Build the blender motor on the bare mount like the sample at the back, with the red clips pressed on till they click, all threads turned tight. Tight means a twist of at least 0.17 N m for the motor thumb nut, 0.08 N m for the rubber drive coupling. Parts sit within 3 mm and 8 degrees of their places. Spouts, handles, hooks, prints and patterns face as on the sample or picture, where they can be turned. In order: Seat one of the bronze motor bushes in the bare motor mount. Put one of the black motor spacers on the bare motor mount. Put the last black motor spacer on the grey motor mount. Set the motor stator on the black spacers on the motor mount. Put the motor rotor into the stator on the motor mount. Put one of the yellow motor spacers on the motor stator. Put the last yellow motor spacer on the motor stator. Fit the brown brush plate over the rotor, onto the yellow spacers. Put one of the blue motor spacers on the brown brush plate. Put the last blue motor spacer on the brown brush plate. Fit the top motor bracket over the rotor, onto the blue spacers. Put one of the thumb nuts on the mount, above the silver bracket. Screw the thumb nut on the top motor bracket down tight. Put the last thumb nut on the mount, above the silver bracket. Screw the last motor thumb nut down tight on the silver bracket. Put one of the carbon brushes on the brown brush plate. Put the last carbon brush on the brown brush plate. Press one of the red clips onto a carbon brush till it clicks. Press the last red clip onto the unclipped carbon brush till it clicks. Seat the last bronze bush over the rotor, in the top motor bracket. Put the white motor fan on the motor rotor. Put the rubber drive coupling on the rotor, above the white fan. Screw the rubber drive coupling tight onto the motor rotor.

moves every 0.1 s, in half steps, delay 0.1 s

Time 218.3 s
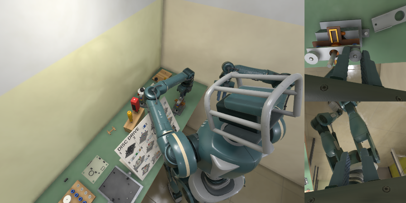C553 R611691399497587450600500494020e681646394 L555708421500600500588500547020e498647372

L501500498500612500500
L498500499500612500500
L500500500500612500500
L500500500500604500500
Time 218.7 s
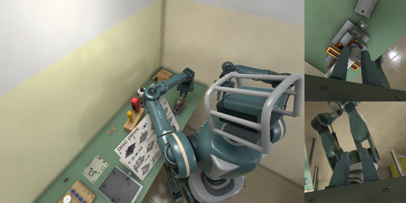C553 R611691399497587450600500494020e681646394 L555708421500600500595500468021e498648372

L500500500500564500500
L498500499499524502500
hold
hold
